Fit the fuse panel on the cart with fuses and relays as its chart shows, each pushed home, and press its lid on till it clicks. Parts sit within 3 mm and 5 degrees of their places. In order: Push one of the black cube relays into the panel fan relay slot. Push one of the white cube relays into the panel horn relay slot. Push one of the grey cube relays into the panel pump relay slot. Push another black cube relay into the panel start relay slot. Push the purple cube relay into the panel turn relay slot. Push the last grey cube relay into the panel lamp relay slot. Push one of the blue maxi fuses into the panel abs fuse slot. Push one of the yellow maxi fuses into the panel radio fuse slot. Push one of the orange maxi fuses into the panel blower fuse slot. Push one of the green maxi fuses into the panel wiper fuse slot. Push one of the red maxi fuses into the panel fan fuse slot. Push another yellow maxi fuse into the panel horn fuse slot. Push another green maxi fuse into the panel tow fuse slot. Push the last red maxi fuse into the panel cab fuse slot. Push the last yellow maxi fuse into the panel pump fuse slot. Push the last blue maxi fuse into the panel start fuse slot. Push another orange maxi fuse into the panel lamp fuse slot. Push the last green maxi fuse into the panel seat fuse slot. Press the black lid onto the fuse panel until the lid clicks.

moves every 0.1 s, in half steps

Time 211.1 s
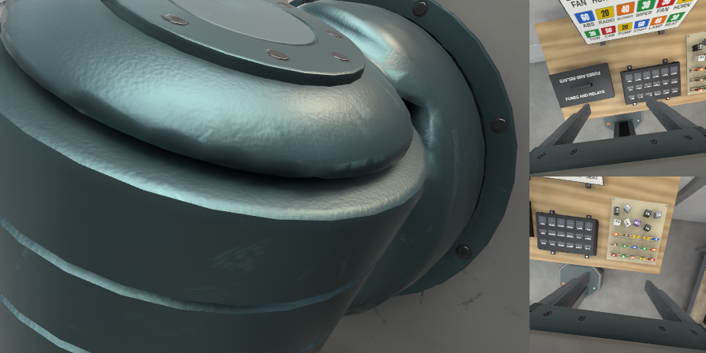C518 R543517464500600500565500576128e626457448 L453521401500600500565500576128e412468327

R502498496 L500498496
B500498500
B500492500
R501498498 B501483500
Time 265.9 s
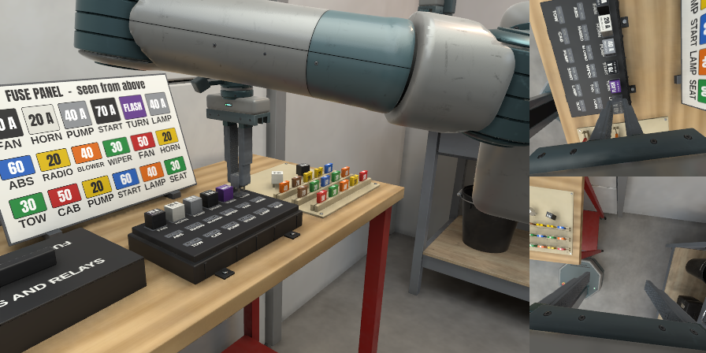C518 R613517552500600500565500576128e697458536 L488571459500600500422500563021e463495378

hold
hold
L501502498
L499508497
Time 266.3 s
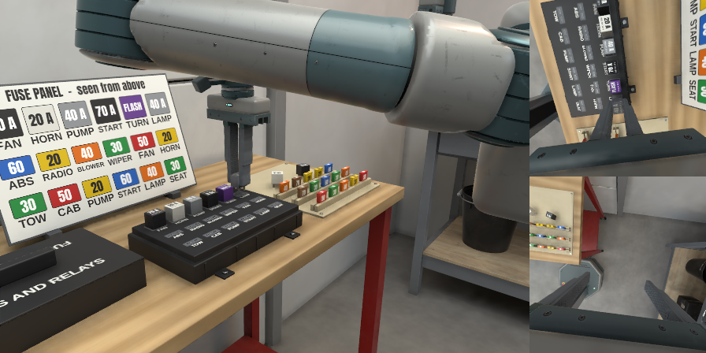C518 R613517552500600500565500576128e697458536 L488571459500600500422500563021e463495378

L499516497
L499522497
L501528498
L502534496
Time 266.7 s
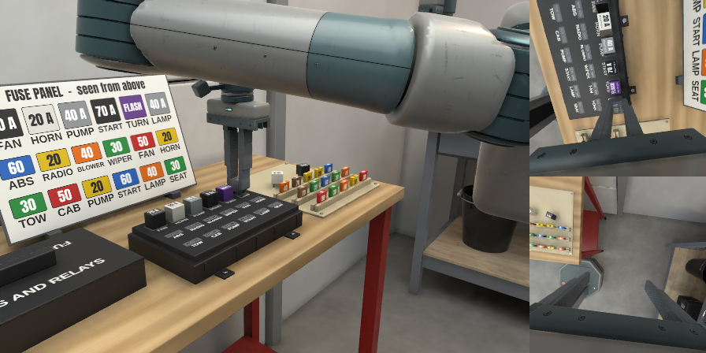C518 R613517552500600500565500576128e697458536 L488573459500600500422500563021e463496378

L501544498
L501548498
L501548498
L502538496
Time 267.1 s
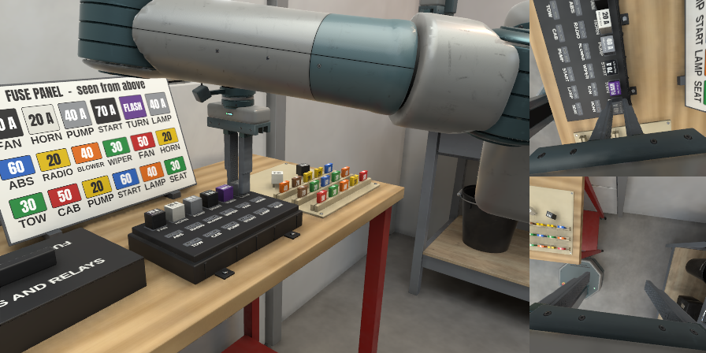C518 R614517552500600500565500576128e696458537 L488575459499600500422499563022e463498378

L502518496
L502498496
L502494496
hold
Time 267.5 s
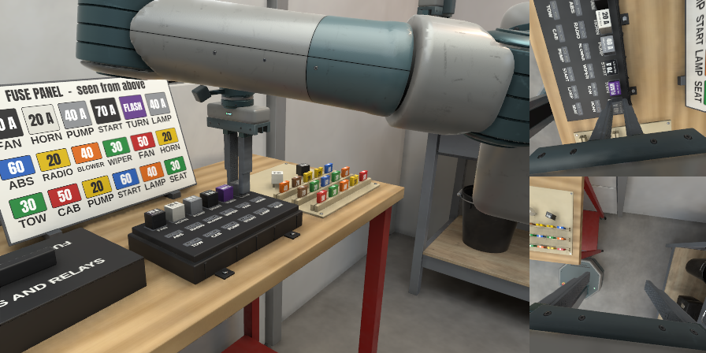C518 R613518553500600500565500576128e696458537 L488575459500600500422500563021e463498378

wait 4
L502498496
hold
hold
hold
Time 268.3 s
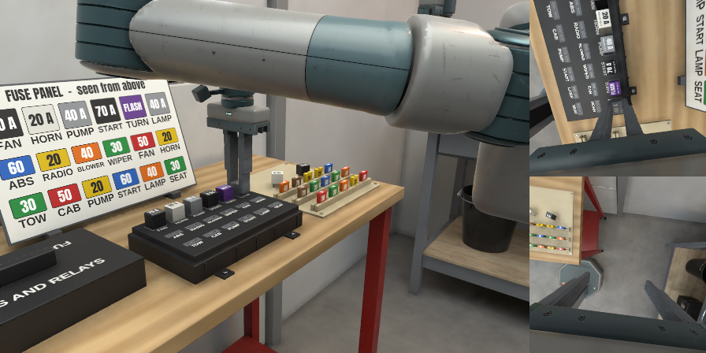C518 R613517552500600500565500576128e697458536 L488575459500600500422500563021e463498378

L501498498
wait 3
L502498496500500500515
hold
hold
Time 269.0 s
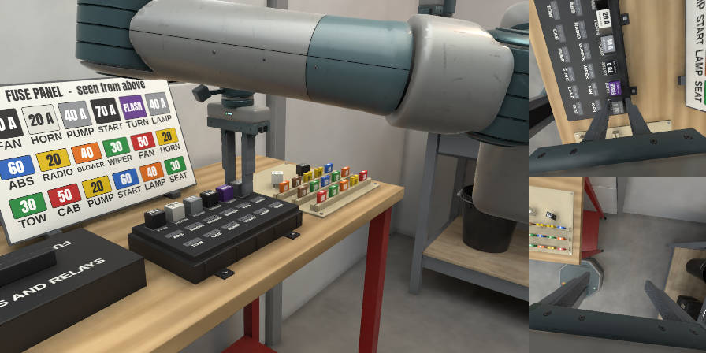C518 R613517552500600500565500576128e697458536 L488575459500600500422500563036e463498378

hold
L499496497
L501478498
L504456502
L517430510
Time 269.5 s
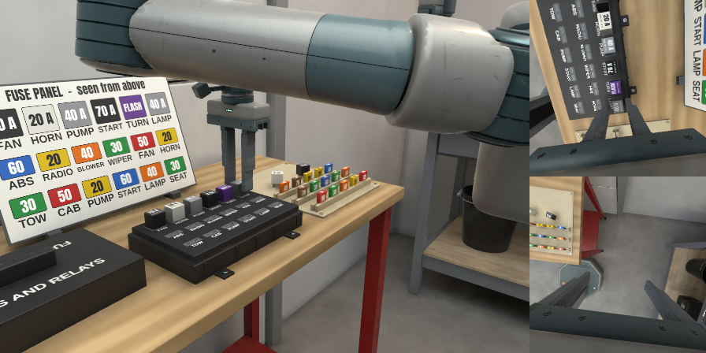C518 R613517552500600500565500576128e697458536 L488573459500600500422500563036e463496378

L538416524500500500488
L565426540
L587446555e521458580
L601472563e526470597
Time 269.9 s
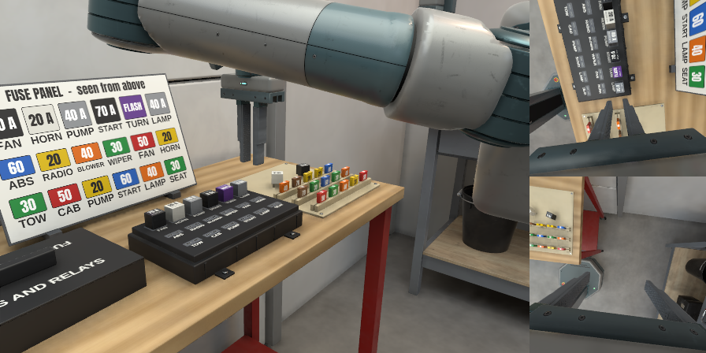C518 R613517552500600500565500576128e697458536 L497560465500600500422500563024e465489386

L608492568e531478606
L608508568
L608518568
L607528565
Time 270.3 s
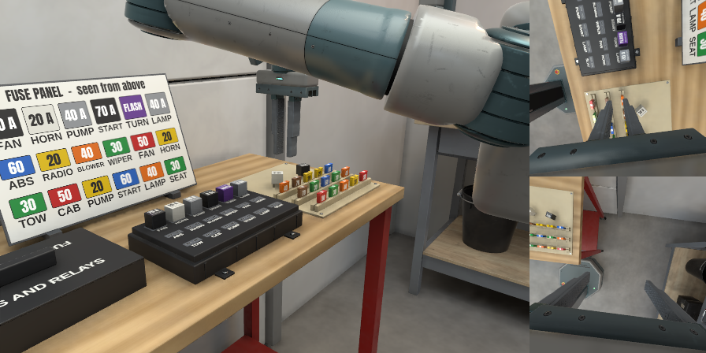C518 R613517553500600500565500576128e697458536 L515560476499600499422500563024e471486404

L603534564503498499500
L595540558
L584542553
L567540541
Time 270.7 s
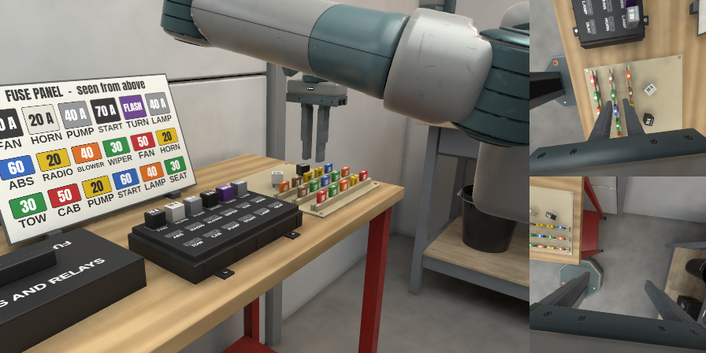C518 R613517553500600500565500576128e697458536 L531567487500600500422500562024e478489421

L550538529
L529532518e518514532
L516526507e508514517
L504516500e505506509
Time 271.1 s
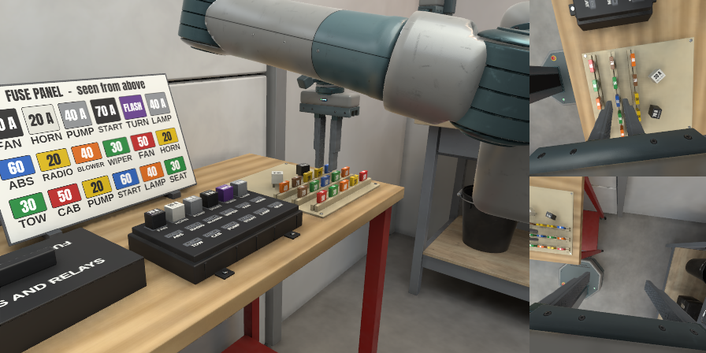C518 R613517552500600500565500576128e696458536 L537572491500600500422500562024e482492428

Le499508502
hold
hold
hold
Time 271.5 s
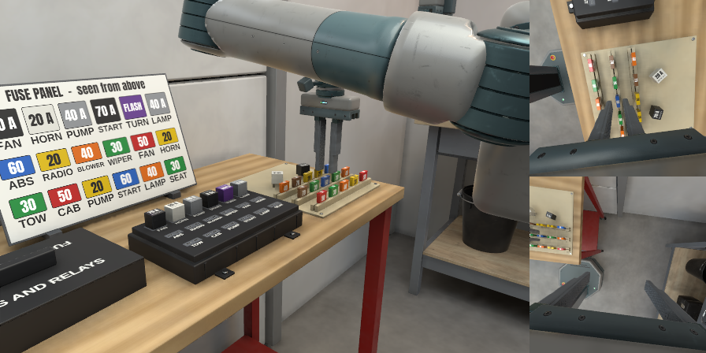C518 R613517552500600500565500576128e697458536 L538574491500600500422500562024e482493428

L499516497
L500534496500502500500
L500544496
L500540496
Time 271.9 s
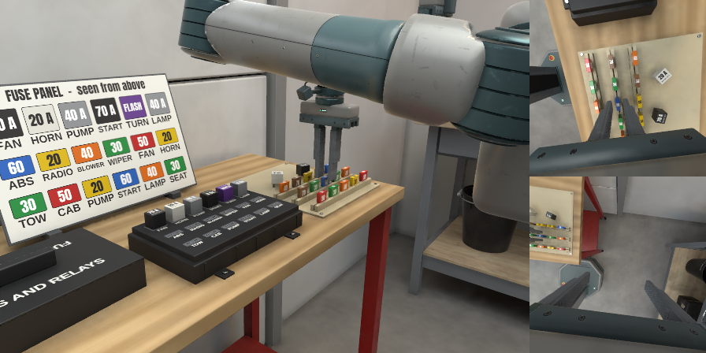C518 R613517552500600500565500576128e697458536 L538579491500600500422500563024e482496429

L499524497
hold
hold
L501500498500500500476
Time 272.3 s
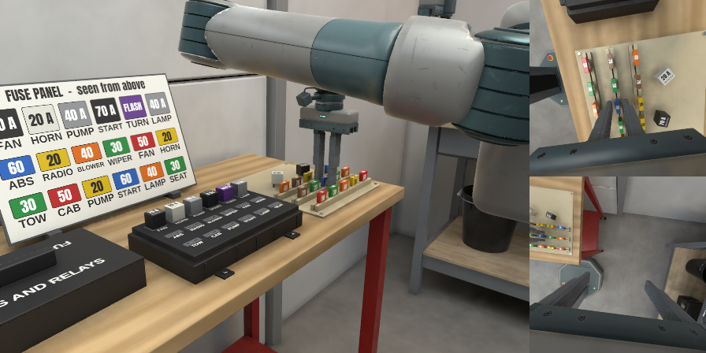C518 R613517552500600500565500576128e697458536 L537582491500600500422500563024e482498429

hold
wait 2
L499496497
L499480497
L498460495
